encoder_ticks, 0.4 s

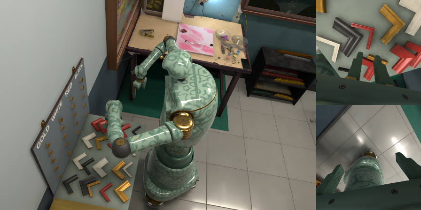R joints 29 83 -59 126 79 -74 103, 300 -377 -7, 0 1 -100, -56 -83 0, 110. L joints 96 30 -98 112 113 -98 -21, 432 95 124, 0 0 -100, 73 -68 0, 24. Torso joints 280. Base. Camera 322 1000 1389, -9 -67 -74, -99 0 12
2374,2996,1376,3483,2950,1206,3218,110,3145,2393,928,3321,3338,935,1811,24,280,0,0,2048

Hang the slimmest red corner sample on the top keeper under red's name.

2374,2996,1376,3483,2950,1206,3218,110,3060,2378,911,3275,3235,979,1777,24,280,0,0,2048
